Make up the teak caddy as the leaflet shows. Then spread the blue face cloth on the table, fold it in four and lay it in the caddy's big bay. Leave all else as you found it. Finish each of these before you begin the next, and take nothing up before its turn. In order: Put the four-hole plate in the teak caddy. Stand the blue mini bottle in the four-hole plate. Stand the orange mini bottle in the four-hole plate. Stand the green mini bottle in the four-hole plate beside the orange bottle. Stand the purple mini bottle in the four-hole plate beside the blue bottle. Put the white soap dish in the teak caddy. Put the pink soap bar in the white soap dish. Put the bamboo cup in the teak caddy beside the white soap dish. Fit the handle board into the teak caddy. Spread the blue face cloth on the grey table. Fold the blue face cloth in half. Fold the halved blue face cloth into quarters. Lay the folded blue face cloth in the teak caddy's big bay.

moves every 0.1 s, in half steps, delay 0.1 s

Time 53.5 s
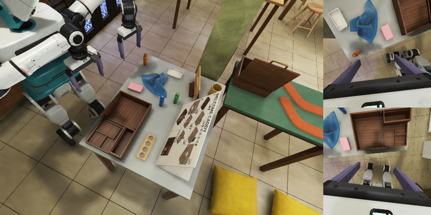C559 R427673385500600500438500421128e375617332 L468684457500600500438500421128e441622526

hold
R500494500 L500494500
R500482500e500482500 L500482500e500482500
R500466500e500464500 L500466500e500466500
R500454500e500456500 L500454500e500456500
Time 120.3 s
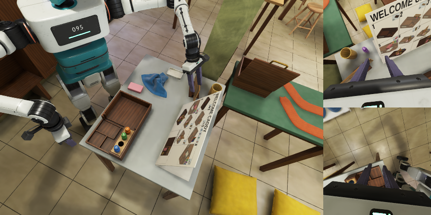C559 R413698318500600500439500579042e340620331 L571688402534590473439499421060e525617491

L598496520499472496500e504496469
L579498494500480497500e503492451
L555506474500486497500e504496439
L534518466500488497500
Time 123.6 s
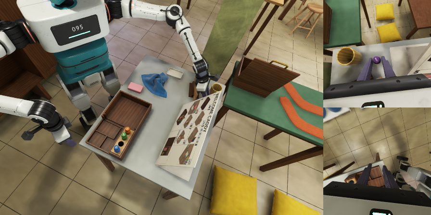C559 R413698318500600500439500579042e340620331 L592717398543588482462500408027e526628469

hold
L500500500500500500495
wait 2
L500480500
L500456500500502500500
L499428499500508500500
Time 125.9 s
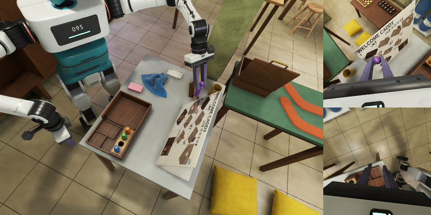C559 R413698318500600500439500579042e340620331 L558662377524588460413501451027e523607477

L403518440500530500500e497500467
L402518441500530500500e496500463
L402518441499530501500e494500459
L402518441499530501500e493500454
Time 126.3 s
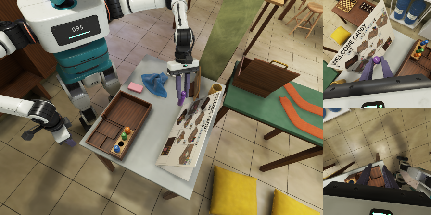C559 R413698318500600500439500579042e340620331 L536666364513589456404501472027e523607470

L402518441500530500500e490502449
L402518444500530500500e486500444
L403516443500528500500
L403516443499528501500
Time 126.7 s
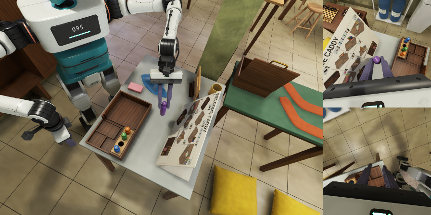C559 R413698318500600500439500579042e340620331 L512670349502589454400501497027e519607455

L403518443499528501500
L403518443500526500500e470506432
L403518443500524500500e464504432
L403516446499522501500e463510434
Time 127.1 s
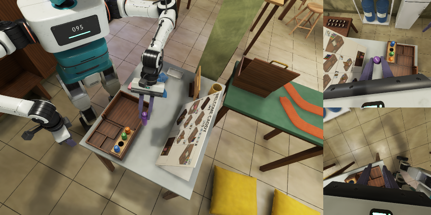C559 R413698318500600500439500579042e340620331 L492674338493589454401500515027e515609444

L407518447499522501500e461516438
L421522453499518499500
L436530464499514499500
L454536474499512501500
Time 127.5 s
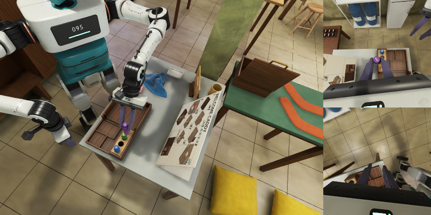C559 R413698318500600500439500579042e340620331 L472680326486589456405501531027e504613427

L468542480499510501500
L479546487499508501500
L485550492500508500500e492524488
L492554497500506500500
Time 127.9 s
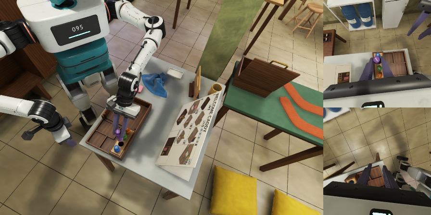C559 R413698318500600500439500579042e340620331 L466690323482588457408500538027e501620423

L497554500500506500500
L500544500
L500532500500502500500
L500518500
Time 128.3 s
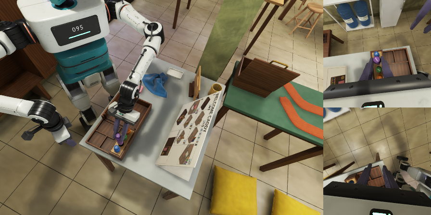C559 R413698318500600500439500579042e340620331 L466699323481588458409500541027e501625422

hold
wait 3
L500502500
L500506500
L499510499
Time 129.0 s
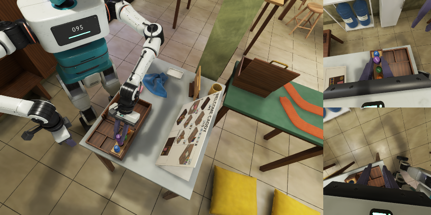C559 R413698318500600500439500579042e340620331 L466701323481589458409500541027e501627422

L499512499
L500510500
L501510501
L501510501
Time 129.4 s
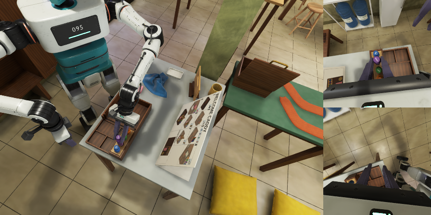C559 R413698318500600500439500579042e340620331 L466703323481588458409500541027e501628421

L500512500
L501510499
L500510500
L500510500
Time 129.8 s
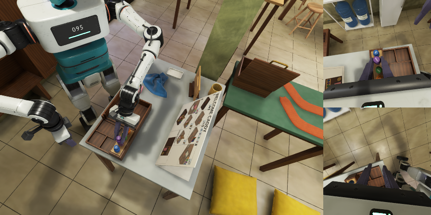C559 R413698318500600500439500579042e340620331 L466706323481589458409500541027e501629421

L500510500
L500510500
L500510500e496498496
L500510500
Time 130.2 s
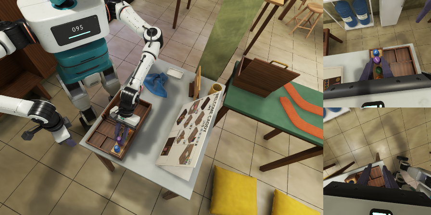C559 R413698318500600500439500579042e340620331 L466708323481589458409500541027e501630421

L500508500
L500510500
L500510500
L500510500
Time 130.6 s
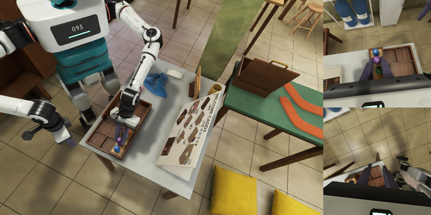C559 R413698318500600500439500579042e340620331 L466710323481589458409500541027e500631421

L500510500
L500510500
L500510500
L500510500
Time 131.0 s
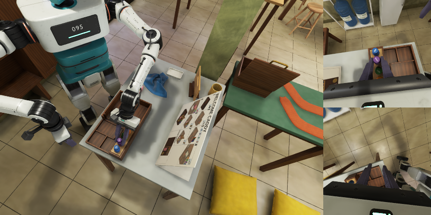C559 R413698318500600500439500579042e340620331 L466713323481589458409500541027e500633420

L500510500
L500510500
L499510501
L499508501
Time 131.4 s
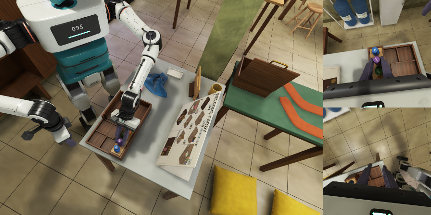C559 R413698318500600500439500579042e340620331 L466715323481589458409500541027e500634420

L500504500
hold
hold
hold
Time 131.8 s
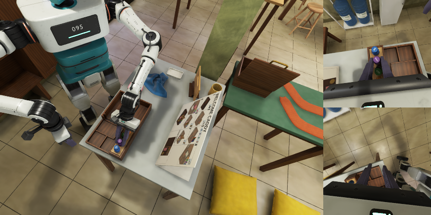C559 R413698318500600500439500579042e340620331 L466716323481589458409500541027e500634420

L500500500500500500540
L500500500500500500540
L500500500500500500540
L500500500500500500540
L500500500500500500540
L500500500500500500540
L500500500500500500527
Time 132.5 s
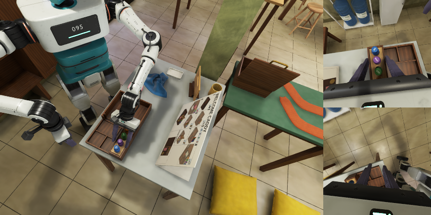C559 R413698318500600500439500579042e340620331 L466716323481589458409500541067e500634420

hold
hold
hold
R493498493 L500490500
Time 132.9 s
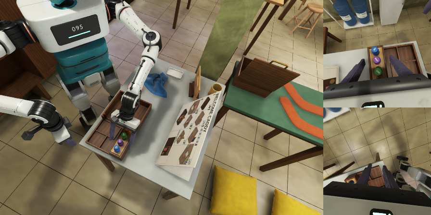C559 R413698318500600500439500579042e340620331 L466716323481589458409500541094e500634420

R481494480500504500500 L500470500
R467490462500508500500 L501446501
R452486446500512500500 L503424503501496499500e507452507
R446484439500516500500 L508418514501492499500e511440512
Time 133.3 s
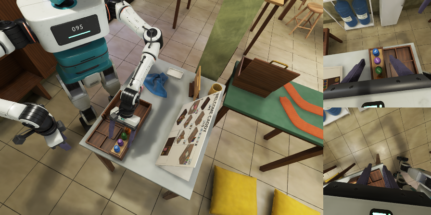C559 R408697312500600500442500582042e337620332 L466707323481589457409500541094e501631421

R448484442500516500500 L519430532504488499500
R459488453500510500500 L533454556506484500500
R473492468500506503500 L547482579507480499500
R484496482 L557502597509474497500e547462571
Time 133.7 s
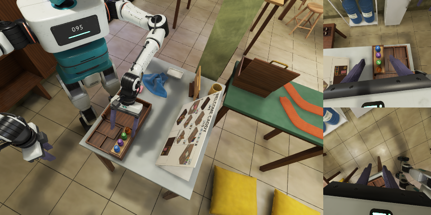C559 R397694301501600500451500587042e330621333 L472694332487590458405500530094e506619427

R493498493 L563510606509470497500e544464577
L564512610510468499500e540472578
L563512611513466499500e535478579
L565514611514462501500e531484580
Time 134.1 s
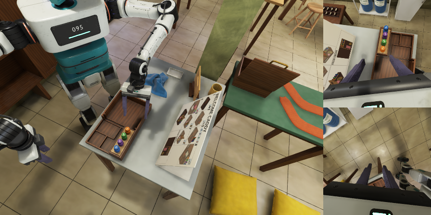C559 R396693299500600500451500587042e330621333 L487696359499593463400500504094e518610449

L565514611514460501500e527488582
L564514613514460501500e521494579
L562514614514460503500e518498584
L562512614514458503500
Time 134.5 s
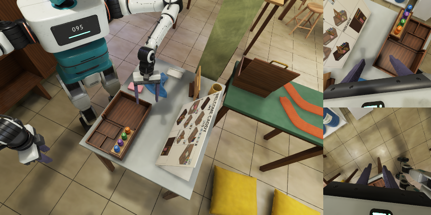C559 R396693299500600500451500587042e330621333 L501699383507596473404500474094e523609467

L562512614514458503500e515528595
L564514613514458506500
L562514614512458508500
L561512613511458506500e494546602
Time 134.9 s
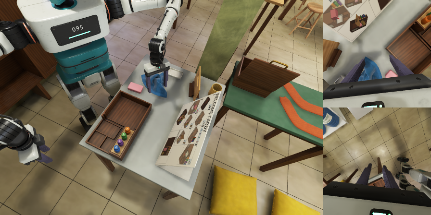C559 R396693299499600500451500587042e330621333 L514701408510598484417499444094e525616490

L561512613511460506500
L561512613511462509500
L560512611510462507500
L558512612510464507500
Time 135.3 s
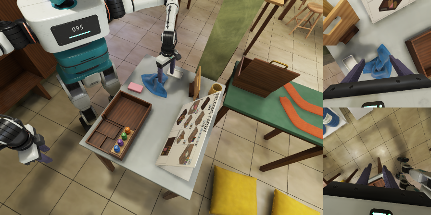C559 R396693299500600500451500587042e330621333 L527703433507600493437499422094e519626512

L560510611507468507500
L557516605505472506500
L550526595505474506500
L540540575505480506500
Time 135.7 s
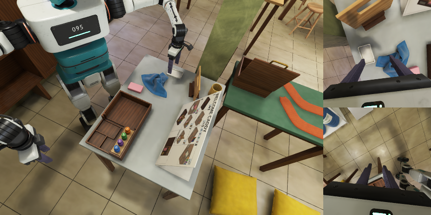C559 R396693299500600500451500587042e330621333 L538706454503600497454499411094e512633525

L527556546506484503500
L515558525504488502500
L507546510
L503528503500498500500
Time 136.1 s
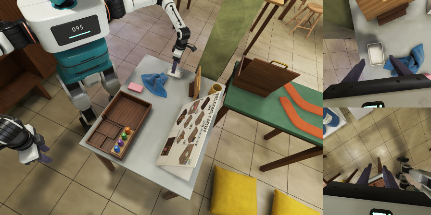C559 R396693299499600500451500587042e330621333 L543718463500600500464500407094e509635528

hold
hold
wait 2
L500500500
hold
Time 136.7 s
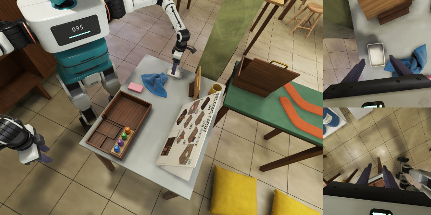C559 R396693299499600500451500587042e330621333 L543720463500600500465500406094e510635528

hold
L503516500
L507532499
L504536499499502499500
L501534499
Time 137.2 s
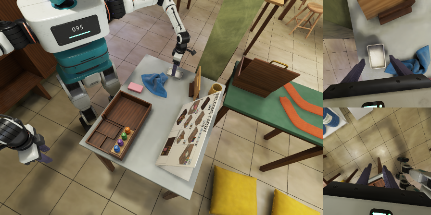C559 R396693299499600500451500587042e330621333 L544725463500600500464500407094e511634526

L500528500
L500522500
L500512500
hold
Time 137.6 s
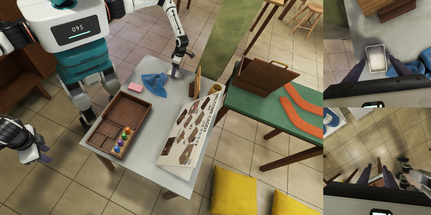C559 R396693299499600500451500587042e330621333 L544730463500600500464500407094e512634525

hold
L500500500500500500470
hold
hold
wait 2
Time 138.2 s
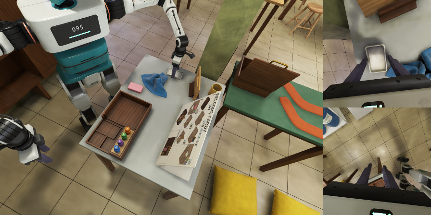C559 R396693299499600500451500587042e330621333 L544730463500600500464500407072e512634525

hold
hold
L500500500500500500493
L500500500500500500504
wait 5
L500478500
L500452500
L499424499
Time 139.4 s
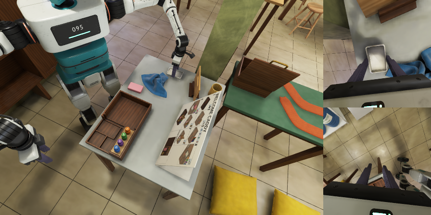C559 R396693299499600500451500587042e330621333 L544727463501600499464500407069e511634526

L497406497
L488404484
L474414469
L455440449
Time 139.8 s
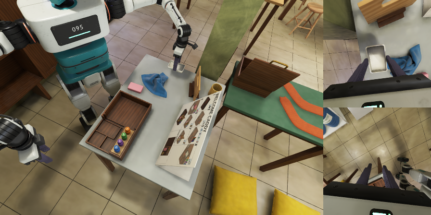C559 R396693299499600500451500587042e330621333 L542707460501600499464500407069e510634528

L439466428
L431484417501502501500
L424494412
L422500411499502501500
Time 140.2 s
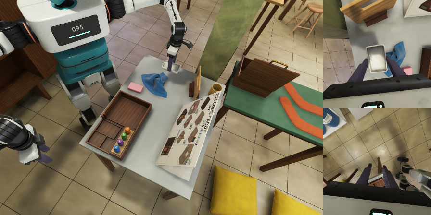C559 R396693299499600500451500587042e330621333 L529700445501600501463501407069e518629516

L424500412
L424500412
L422498411e528476401
L422498411499502501500e519472392
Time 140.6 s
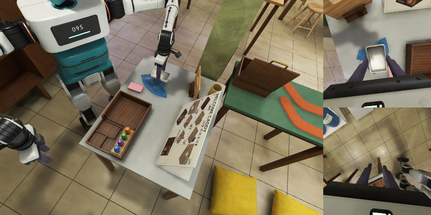C559 R396693299499600500451500587042e330621333 L511700425501600501463501407069e525624495

R500500500 L425498411
L425498411
L424498412497502500500
L424498412
